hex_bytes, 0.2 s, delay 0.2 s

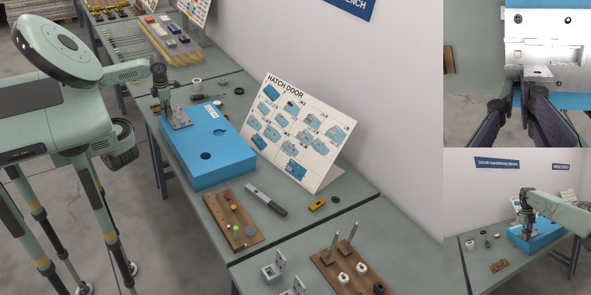R -264 925 1285, 0 100 6, 45 5 -89, 8. Base. Camera 1042, 0 67 74, 100 0 0

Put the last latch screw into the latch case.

800800800800800800CED800800800
